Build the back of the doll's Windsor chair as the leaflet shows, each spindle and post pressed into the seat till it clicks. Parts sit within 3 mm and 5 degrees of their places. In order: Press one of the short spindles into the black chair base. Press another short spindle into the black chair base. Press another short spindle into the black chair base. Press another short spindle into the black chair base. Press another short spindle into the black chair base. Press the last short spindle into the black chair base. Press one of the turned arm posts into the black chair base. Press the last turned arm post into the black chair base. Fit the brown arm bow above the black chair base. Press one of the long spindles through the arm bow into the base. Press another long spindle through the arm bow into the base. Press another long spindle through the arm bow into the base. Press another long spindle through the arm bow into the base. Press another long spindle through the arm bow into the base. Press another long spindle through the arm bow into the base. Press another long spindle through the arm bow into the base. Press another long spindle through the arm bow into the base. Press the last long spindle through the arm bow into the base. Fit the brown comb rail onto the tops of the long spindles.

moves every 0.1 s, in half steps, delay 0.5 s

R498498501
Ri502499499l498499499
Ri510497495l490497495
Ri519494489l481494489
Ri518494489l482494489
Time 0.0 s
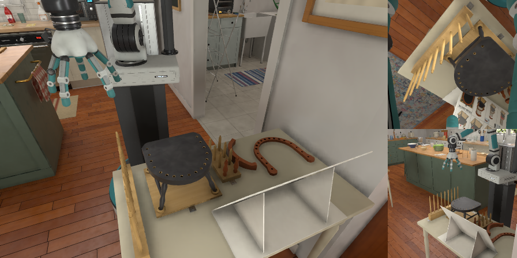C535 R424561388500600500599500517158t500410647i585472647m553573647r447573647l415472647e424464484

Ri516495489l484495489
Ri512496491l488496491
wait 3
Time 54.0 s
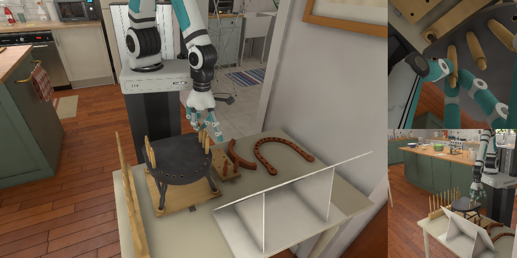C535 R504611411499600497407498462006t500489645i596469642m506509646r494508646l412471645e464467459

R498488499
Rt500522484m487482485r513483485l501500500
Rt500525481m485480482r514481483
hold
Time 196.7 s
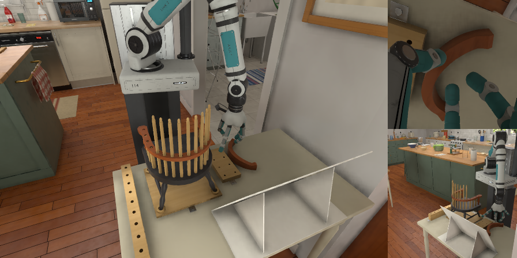C535 R541650443500600500598500479034t500475647i613463629m514520647r485520647l387463629e508492456

Rt500505500m497496500r503496500
Rt500505500m497496500r503496500
Rt500501500m497496500r503496500
Rt500506496m497495497r503495497l501500501
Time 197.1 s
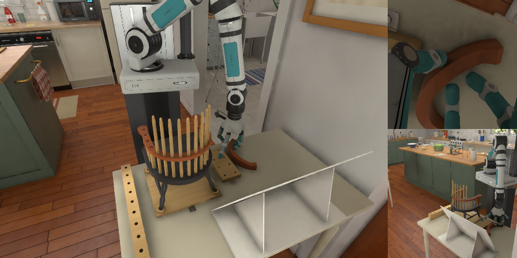C535 R541658443500600500598500479029t500478647i613463629m513519647r486518647l387463629e512499454

Rt500517489i496501503m492488491r508488491l503501503
Rt500527482i494502505m488481485r512481485l506502506
Rt500528480i494502505m488480485r511480485l508503507
R498496499i494502505m491480486r509481487l507503506
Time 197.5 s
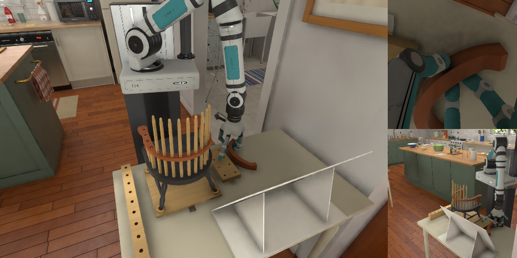C535 R541659443500600500598500479021t500482647i613463629m511515647r489515647l387463629e512499454

R498482499i494502505l506502505
R498466501i494502504m492479486r508480487l506502505
R499454502501498498500i494502504r507480487
R499446502500494500500i494502504
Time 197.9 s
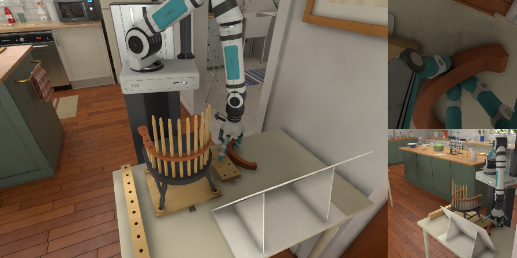C535 R541659443500600500598500479014t500484646i608465633m507514645r494513645l391464633e513499454

R498428499500488500500i493502504m493479486
R496410499500480500500i493502504m493478486r506479487
R494400498500474500500
R495394496500472500500i495502503m494478486
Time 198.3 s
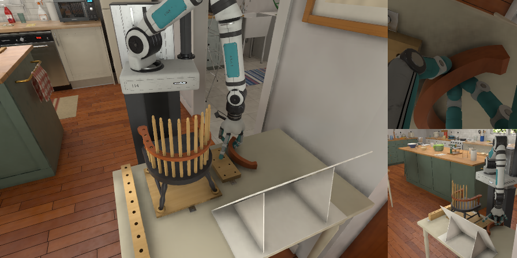C535 R540656443500600500598500479014t500485645i602467638m507514645r494513645l397467638e510496454

R491392495500470500500
R488392492499470502500
R486394490499470502500m495478486r505479487
R485394485500470500500
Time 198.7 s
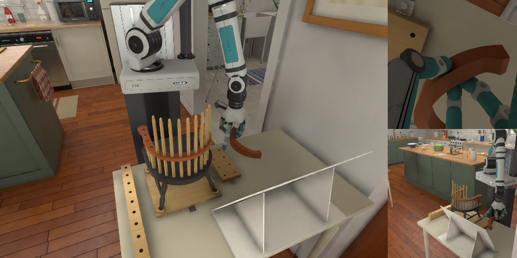C535 R540638443500600500600500491014t500485645i594469643m507513645r494513645l400468640e496481459

R478396481500468500500
R471398477499468502500r504479487
R465402469499468502500
R457410461500466500500m496477487r503479488
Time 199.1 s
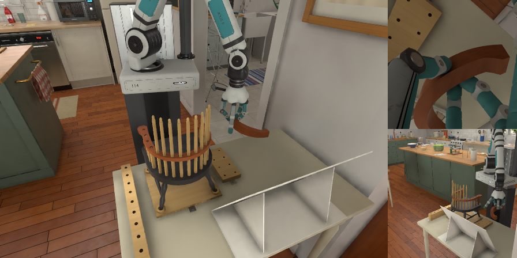C535 R538614441500600500599500514014t500485645i590471645m507513645r494513645l400468640e478470466

R445424451500468500500
R435440442499470502500
R429454434499470502500m497477487r502478488
R427462429500472500500
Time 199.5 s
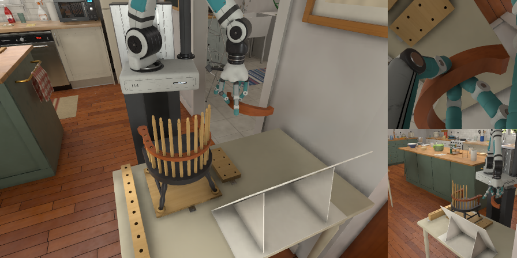C535 R533591437500600500593500538014t500485646i590471645m507513645r494513645l400468640e459464472

R428466425498472499500
R431466422498472501500
R433466421499474502500m498477487r501478488
R436468417499474502500
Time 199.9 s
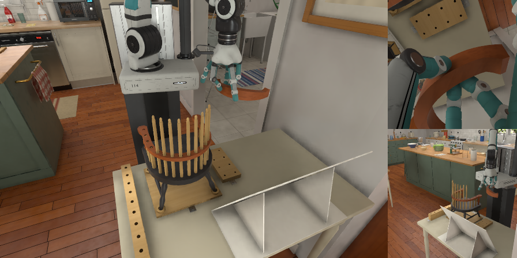C535 R521576425500600500580500559014t500484646i590471645m507513645r494512645l400468640e448463478

R437468413498472501500
R440468410498472501500m499477487r500478488
R444468411498472501500
R447470410498472501500
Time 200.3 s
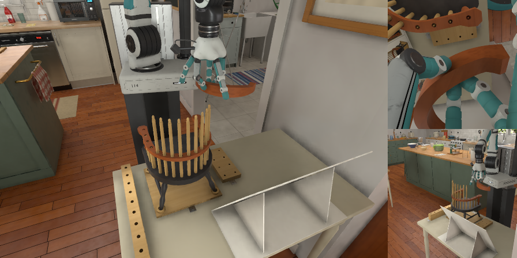C535 R506568409501600500566499575014t500484646i590471645m507513645r493512645l400468640e446463479

R447474410500472500500t500527480m500477487r499478489
R449484417500472500500
R463508441498474501500
R478530469498478501500
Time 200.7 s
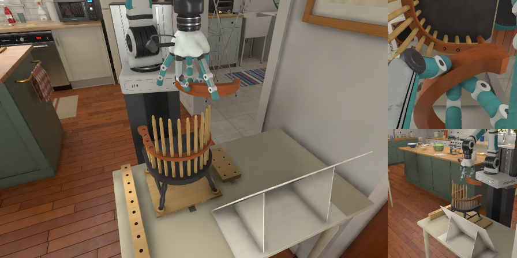C535 R493561390501600500548499588014t500484646i590471645m507513645r493512645l400468640e449463473

R491534489498488499500m501477488r498478489
R496528499498496499500
R498514501
R499502504500500500500m502477488r497478489
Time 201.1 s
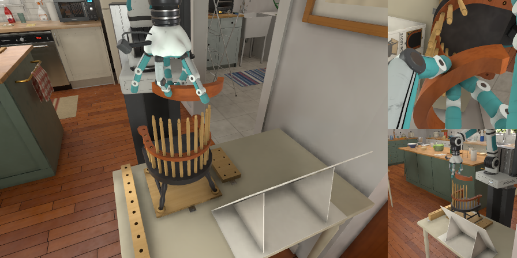C535 R482557371500600501528499596014t500484646i590471645m507513645r493512645l400468640e451464462

hold
R498498501
R496500501499500498500r496478490
R495502503496498493500
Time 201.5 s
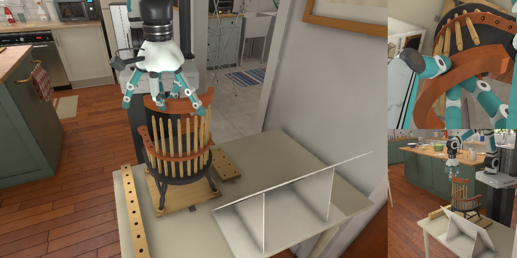C535 R480564368500600500520500598014t500484646i590471645m507512645r493512645l400468640e452465459

R496506505495498490500m503477489r495478490
R496510505496498493500
R497512503
R498512501
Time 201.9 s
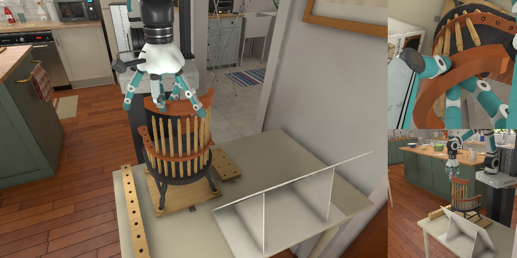C535 R481564368500600500520500598014t500484646i590471645m508512645r493512645l400468640e452465459

R498510501
R498510501t500528479m504477489r494478490
R498508501
R498508501
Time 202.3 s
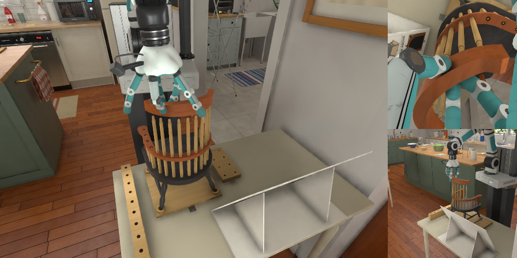C535 R480566369505600497519502598014t500484646i590471645m508512645r493512645l400468640e451465461

R497508503
R498506501m505477489r493478490
R498504501
hold
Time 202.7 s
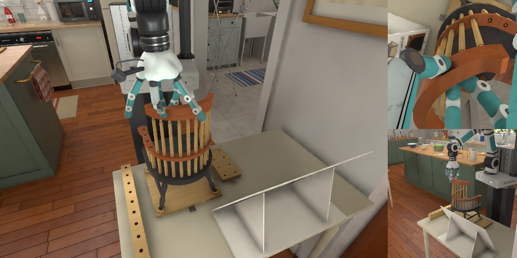C535 R480569368505600497519502598014t500484646i590471645m508512645r493512645l400468640e451465460

hold
Rt500529479m506476489r492478491
hold
Rt500523485m503482492r496484493
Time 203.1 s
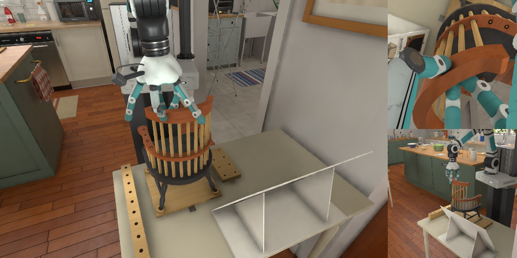C535 R480571368505600497519502598014t500484646i590471645m508512645r492512645l400468640e451465459

Rt500508496m500495498r499495498
Rt500499500m501500500r499500500
Rm501500500r499500500
Rm501500500r499500500
Rt500500499m501500499r499500499
Rt500498499m503502499r497502499
Rt500495499i508497496m505505500r495505500l496499497
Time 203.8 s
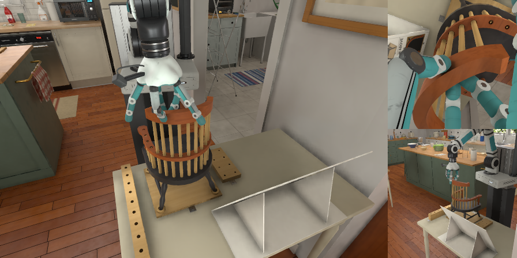C535 R480571368505600497519502598015t500483646i590471645m508513645r493512645l400468640e451465459

Rt500495500i513496492m506505501r494507501l493498495
Rt500497501i516495489m504504502r496504502
Ri514496490l493497494
Ri511496491l494498495
R498496501i507498494l494498495
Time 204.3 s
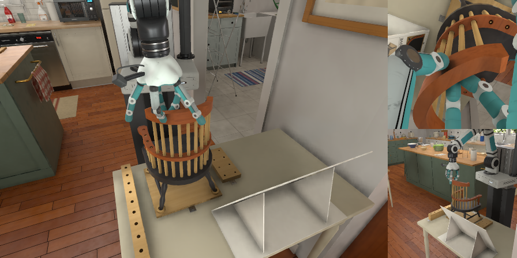C535 R480571368505600497519502598023t500479646i591470645m510516645r490515645l400468640e451465459

R497482503i503499497l496499496
R498462501i504499496
R497438497i504499496l497499497
R494422492
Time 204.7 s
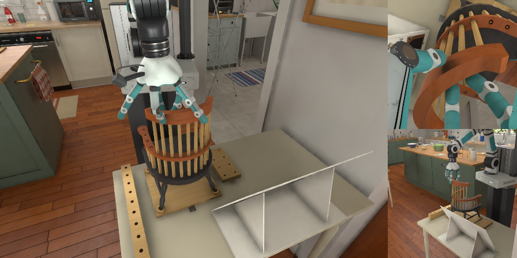C535 R480571368505600497519502598032t500476647i610465632m514520646r486519647l392465633e451465459

R487422482
R484430470i504498496
R482446468
R485460471
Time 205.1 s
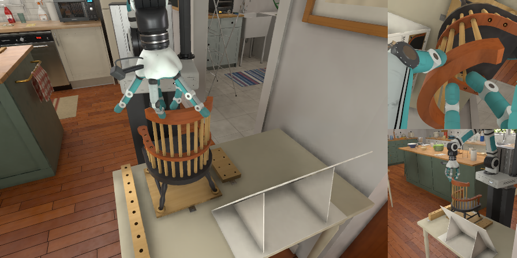C535 R480565368506600497519502598032t500476647i610465632m514520647r486519647l390465632e451465461

R488470478i502499498
R491480487i501500499
R495490495
R496496501
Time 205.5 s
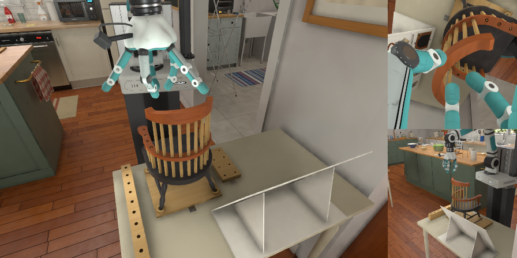C535 R478548362506600497519502598032t500476647i611464631m514520647r486519647l388464630e450465461

hold
hold
hold
hold
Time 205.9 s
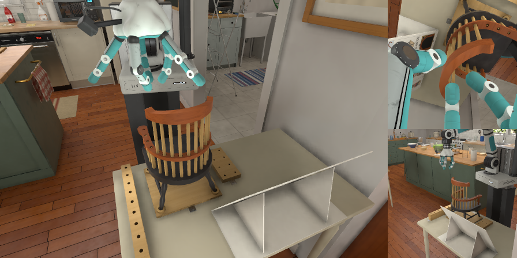C535 R476544358506600497519502598032t500476647i613463629m514520647r486519647l388464630e450465458

hold
hold
hold
hold
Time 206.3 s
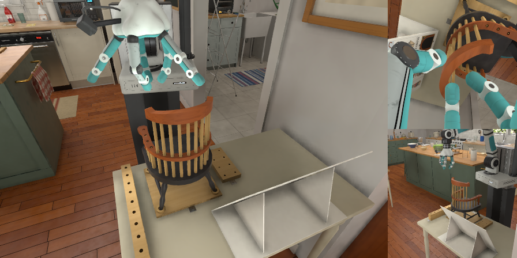C535 R476544358505600497519502598032t500476647i613463629m514520647r486519647l388464630e450465458

hold
hold
hold
hold
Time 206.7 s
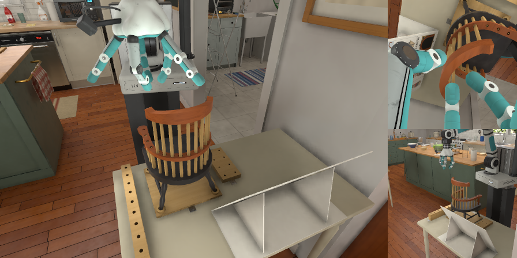C535 R476544358505600497519502598032t500476647i613463629m514520647r486519647l388464630e450465458

done
